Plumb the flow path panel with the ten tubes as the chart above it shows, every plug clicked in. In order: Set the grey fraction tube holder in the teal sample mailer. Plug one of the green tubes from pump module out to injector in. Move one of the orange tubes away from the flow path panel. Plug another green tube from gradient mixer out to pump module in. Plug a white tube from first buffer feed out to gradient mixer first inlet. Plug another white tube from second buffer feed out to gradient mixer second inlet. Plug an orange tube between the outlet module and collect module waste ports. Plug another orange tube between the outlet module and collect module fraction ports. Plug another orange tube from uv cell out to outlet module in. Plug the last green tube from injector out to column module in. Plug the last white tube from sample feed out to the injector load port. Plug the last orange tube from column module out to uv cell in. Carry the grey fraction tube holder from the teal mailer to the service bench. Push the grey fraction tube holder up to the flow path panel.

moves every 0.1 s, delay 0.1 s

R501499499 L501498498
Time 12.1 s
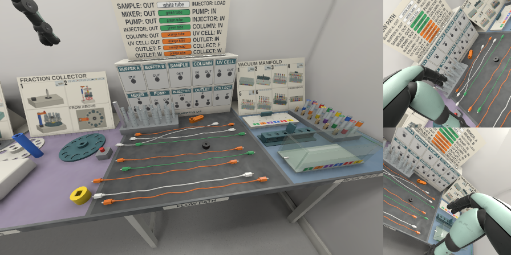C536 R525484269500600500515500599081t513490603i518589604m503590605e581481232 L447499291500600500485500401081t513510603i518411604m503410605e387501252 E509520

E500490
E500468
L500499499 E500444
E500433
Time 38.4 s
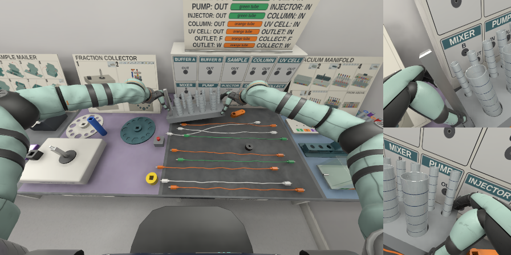C552 R535607367453588502502499600081t513492603i517582604m502598603e606564287 L470607369547588499497500400035t514481605i517440605m504428605e397546295 E500546

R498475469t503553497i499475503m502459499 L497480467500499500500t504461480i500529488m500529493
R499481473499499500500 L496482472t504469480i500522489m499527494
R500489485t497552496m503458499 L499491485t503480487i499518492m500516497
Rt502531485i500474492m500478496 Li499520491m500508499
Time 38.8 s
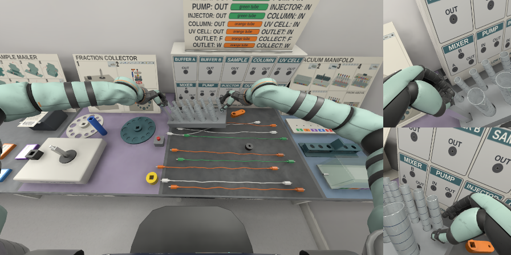C552 R534600358453588502502499600005t514541602i516557607m504559602e610560285 L469600359547588500498501400000t513457597i518454602m504455600e391542292 E500546

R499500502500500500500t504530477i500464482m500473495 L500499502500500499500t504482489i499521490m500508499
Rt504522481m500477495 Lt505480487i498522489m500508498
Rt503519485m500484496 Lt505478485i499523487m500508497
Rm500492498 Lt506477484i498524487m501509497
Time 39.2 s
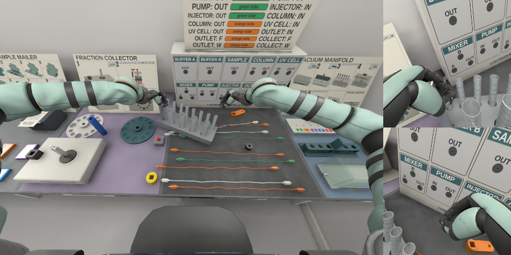C552 R534600358453588502502499600000t515546598i518549604m505537599e611560284 L469600359548588500498501400000t511457598i517458602m502458601e392542291 E500546

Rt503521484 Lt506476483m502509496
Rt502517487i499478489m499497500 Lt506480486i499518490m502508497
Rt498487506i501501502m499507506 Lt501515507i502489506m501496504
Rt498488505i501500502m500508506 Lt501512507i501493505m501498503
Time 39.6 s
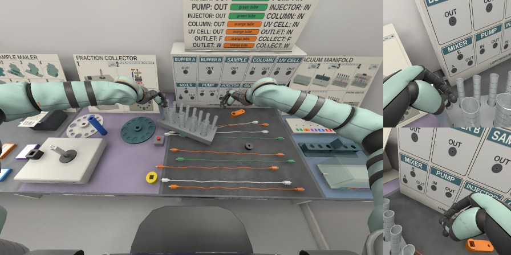C552 R534600358453588502502499600000t513543600i518549606m503537602e610560284 L469600360548588500498501400000t511455598i518460604m503459604e391542291 E500546

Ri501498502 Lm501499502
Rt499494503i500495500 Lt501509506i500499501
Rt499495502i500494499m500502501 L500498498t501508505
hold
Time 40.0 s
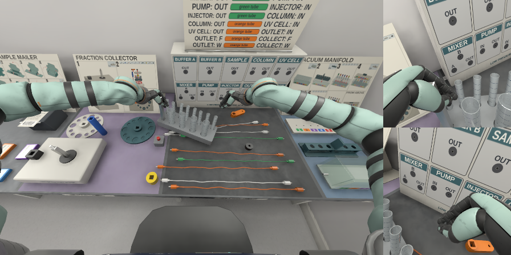C552 R534600358453588502502499600000t513535603i518545606m504541605e610560284 L469600359548588500498501400000t512455601i519458605m503458605e391542291 E500546

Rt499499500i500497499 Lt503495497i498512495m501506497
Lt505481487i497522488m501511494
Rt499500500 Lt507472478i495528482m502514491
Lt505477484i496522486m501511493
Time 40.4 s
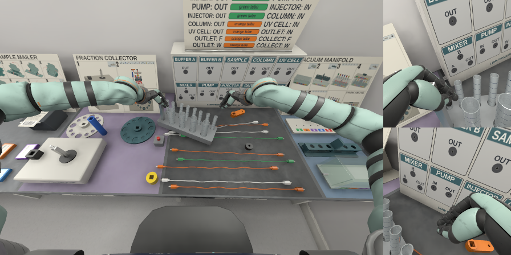C552 R534600358453588502502499600000t512534603i518543606m504542605e610560284 L469600359548588500498501400000t512452599i517465603m503461604e391542291 E500546

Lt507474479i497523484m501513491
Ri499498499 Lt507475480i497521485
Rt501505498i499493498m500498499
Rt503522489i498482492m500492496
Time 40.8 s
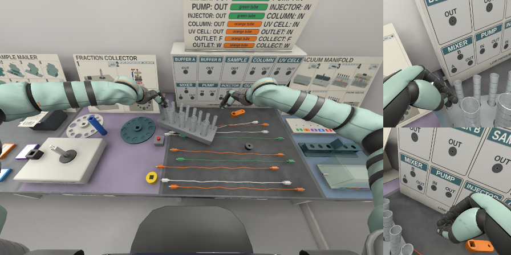C552 R534600358453588502502499600000t512535603i518542605m504541605e610560284 L469600359548588500498501400000t511451598i517466602m503461604e391542291 E500546

Rt503525486i498481490m501491495
Rt503519490i498485493m501494497 L500497499t507478483i497519487m501511493
R502497499500501500500t501499500i501504501m499510502 L500493499t504496499i500501499m500495501
R505495498500503500500t500467504i502534504m498539503 L500486498t501537509i502473506m499465503
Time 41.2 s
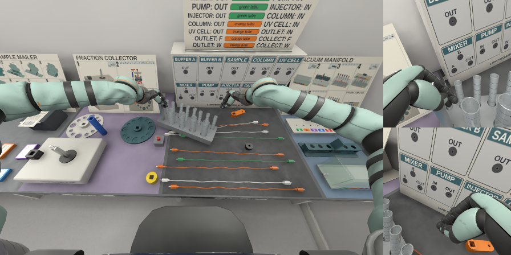C552 R535600358453588502504499600000t511537602i518543606m503545605e611560284 L469598359548588500498501400000t512451599i518462604m503458604e391542291 E500546

R510492498500505500500t499442496i503559494m499559495 L500476498t500566501i501446500m500444497
R514490497500506500500t498446493i501552491m501547492 L499469499500501500500t499565499i501443494m499445493
R514490492500509500500t499465490i498530490 L495467503500504500500t499545490i498458489m501468491
R509493486500511500500t501485492i498516491m501511494 L490470508500508501500t499521491i498479490m501486493
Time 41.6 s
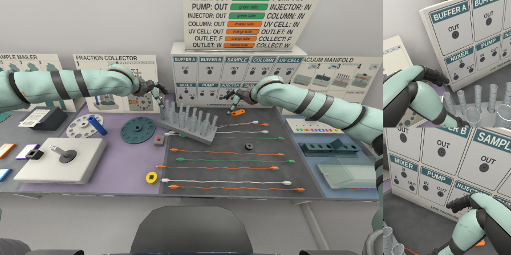C552 R540597357453588507513499599081t510482599i519595602m503597600e614557281 L468587360548588499496501400081t511514601i519407601m502402600e390535289 E500546

R501497480500511500500t502494496 L484482513500513501500t501510495i499491495m501495497
R493501477500510500500t502498498 L480494517500516500500
R489503477499509500500t502500500i500504496 L479500519500517500500t502501499
R489504476499508500500t501501501i500503497 L479504518500517500500
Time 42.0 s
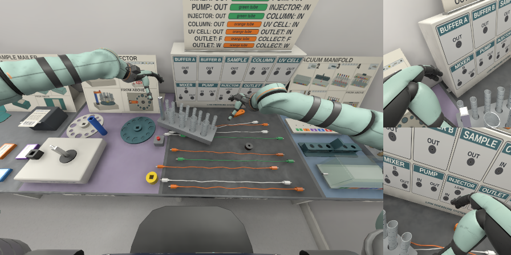C552 R538598347455588515530500595081t512476595i518602598m503603597e615558279 L459583369545588487471500404081t513524596i518398596m503398597e391538290 E500546

R489504476499508500500i500503497 L482513514500516500500
R490504476500508500500i500503497 L486522511500513500500
R491503478500507500500i500503497 L492528506500507501500
R492502482500506500500i500503497 L497530501501503501500
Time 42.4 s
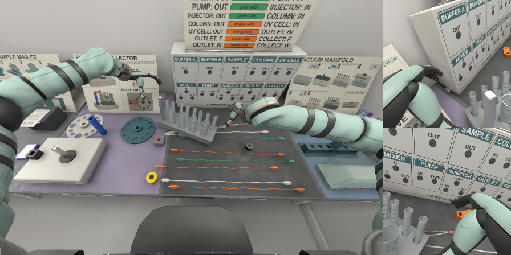C552 R534600338457588519540500592081t513477596i518602598m503603597e613561281 L454592373542588479456500410081t513523596i518398596m503398597e395549294 E500546

R494501486500504500500i500503497 L499524499
R496500491500503499500i500503497 L501515498
Ri500503497 L501506498
R500499498499500500500i500503497
